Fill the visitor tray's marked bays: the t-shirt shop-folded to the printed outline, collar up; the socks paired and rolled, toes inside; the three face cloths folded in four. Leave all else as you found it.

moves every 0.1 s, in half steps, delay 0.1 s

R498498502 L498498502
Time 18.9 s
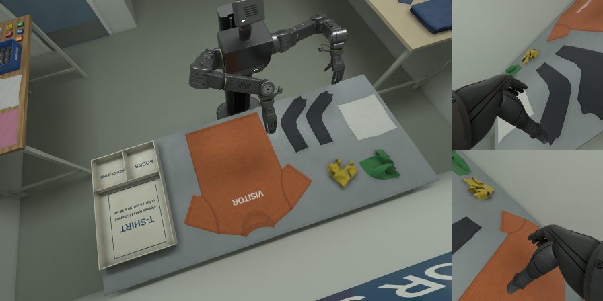C570 R543737372500600500528500404081t513490603i518589604m503590605r489590602l476588586e462676400 L633744448500600500473500596081t513510603i518411604m503410605r489410602l476412586e625733538

R498494502 L498494502
R498486500e502486500 L498484502e500486500
R496470500e500472500 L496470500e500470500
R496454502e500458500 L496454500e502456498
R496442502e498450500 L496442500e504450496
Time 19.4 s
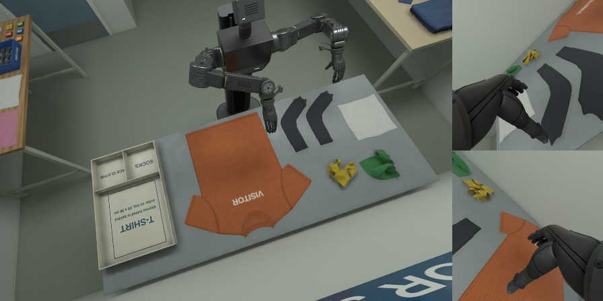C570 R543734372500600500528500404081t513490603i518589604m503590605r489590602l476588586e462674400 L633741448500600500472500596081t513510603i518411604m503410605r489410602l476412586e626731537

R496436502e500446502 L498436502e504446496
R498440500e500446500 L498440502e502446498
R498446502e502448500 L498446502e500446500
R498450502e502450500 L496448500e500448500
R496450502e502450500 L496448500e500450500
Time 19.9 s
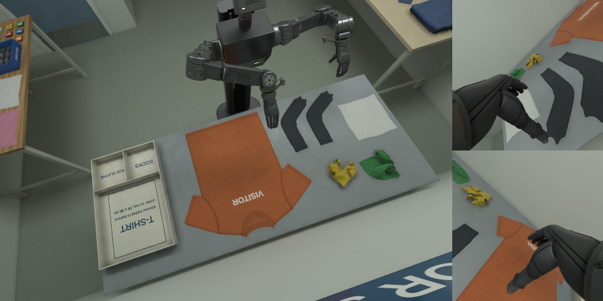C570 R543721372500600500528500404081t513490603i518589604m503590605r489590602l476588586e462662400 L633728448500600500473500596081t513510603i518411604m503410605r489410602l476412586e626719537

R496450502e502450500 L496448502e500450500
R496448500e500450500 L498446502e500448500
R498450502e502452500 L498450502e500450500
R498452502e502452498 L498452500e500452500
R498450502e502450498 L496450500e500450500
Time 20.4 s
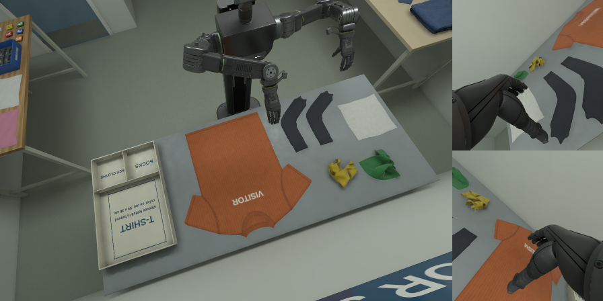C570 R543710372500600500528500404081t513490603i518589604m503590605r489590602l476588586e462651400 L633717448500600500473500596081t513510603i518411604m503410605r489410602l476412586e626708537

R496452500e502450498 L496452502e498448502
R496462500e502456498 L496462502e496452504
R496476502e502472498 L496476502e496470504
R498490502
hold
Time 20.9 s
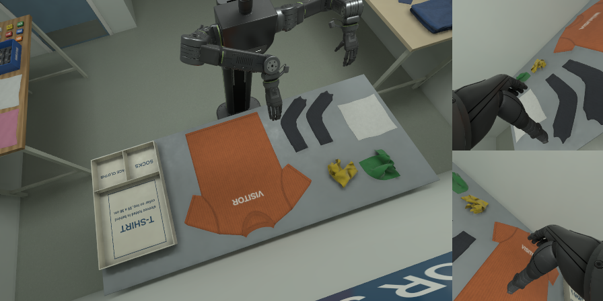C570 R543702372500600500528500404081t513490603i518589604m503590605r489590602l476588586e462641400 L633709448500600500473500596081t513510603i518411604m503410605r489410602l476412586e625698538

hold
hold
hold
B500499500
L498498502 B502491501
B505479502
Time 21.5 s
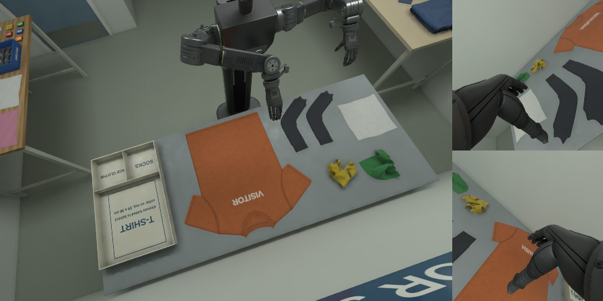C570 R543703372500600500528500404081t513490603i518589604m503590605r489590602l476588586e462641400 L633709448500600500473500596081t513510603i518411604m503410605r489410602l476412586e625698537

B509466503
B512455503
B514446504
B515441505
B516439505
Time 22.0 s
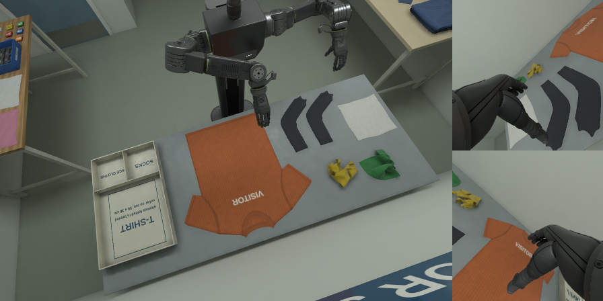C570 R527702362500600500529500404081t513490603i518589604m503590605r489590602l476588586e445641389 L616709439500600500472500596081t513510603i518411604m503410605r489410602l476412586e608698528

B516439505
B515443505
B513450504
B510459503
B507470502
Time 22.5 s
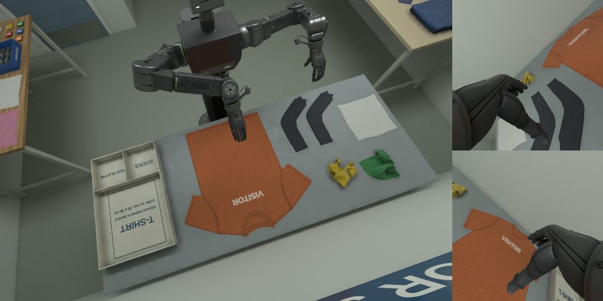C570 R502703346500600500530500405081t513490603i518589604m503590605r489590602l476588586e421641372 L590709424500600500470500595081t513510603i518411604m503410605r489410602l476412586e580698514

B504483502
hold
hold
hold
hold
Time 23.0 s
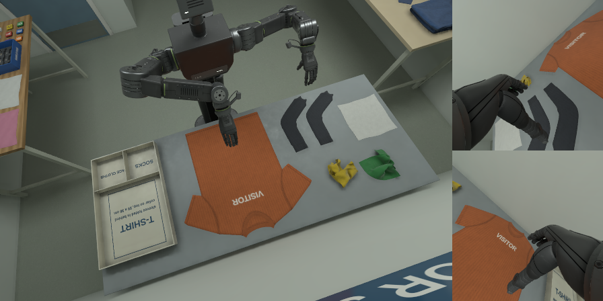C570 R496702342500600500531500405081t513490603i518589604m503590605r489590602l476588586e414641367 L583709421500600500469500595081t513510603i518411604m503410605r489410602l476412586e572698510

hold
hold
hold
hold
hold
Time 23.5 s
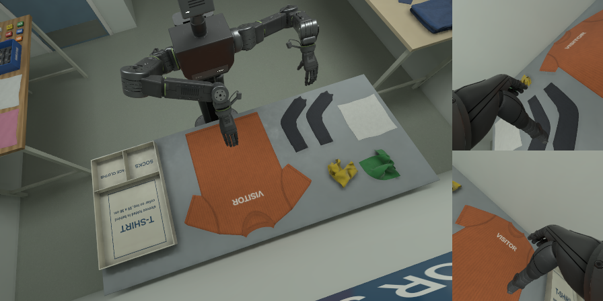C570 R495702342500600500531500405081t513490603i518589604m503590605r489590602l476588586e414641367 L583709421500600500469500595081t513510603i518411604m503410605r489410602l476412586e572698510

hold
hold
hold
R498500502502500498500
R509504511509504491500
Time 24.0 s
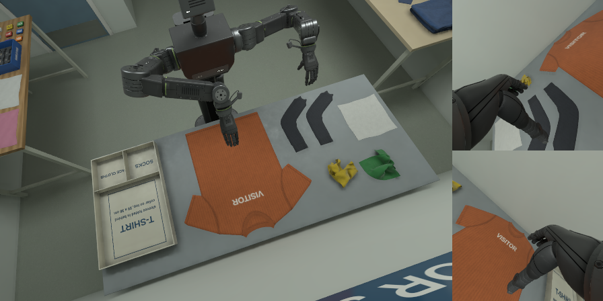C570 R496702342500600500531500405081t513490603i518589604m503590605r489590602l476588586e414641367 L583709421500600500469500595081t513510603i518411604m503410605r489410602l476412586e572698510

R527512528528510475500e501516490
R551518549552522455500e500530482
R577516569580534436500e497546472
R598498581608552417500e496564464
R614464575637570404500e492578461
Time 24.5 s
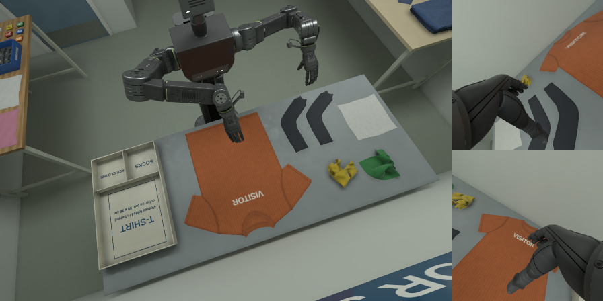C570 R505705350523594525523520405081t513490603i518589604m503590605r489590602l476588586e414645364 L583709421500600500469500595081t513510603i518411604m503410605r489410602l476412586e572698510

R617424549667590397500e488590461
R606386496695606396500e484606461
R579368420721618398500e481618466
R530382334743624400500
R472434260758626400500
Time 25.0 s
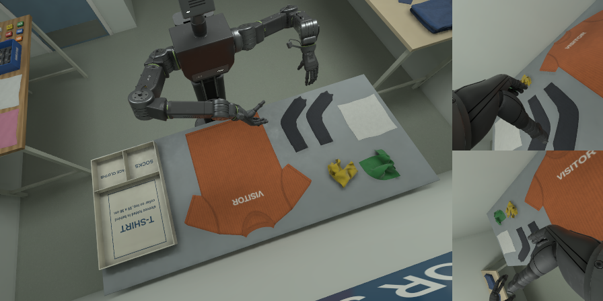C570 R532685357592488539522595476081t513490603i518589604m503590605r489590602l476588586e412665356 L583709421500600500469500595081t513510603i518411604m503410605r489410602l476412586e572698510

R410514215765626398500
R355608211761626394500
R315694249747628391500e461630512
R295756311727632397500e464618520
R292782390704634406500e464604526
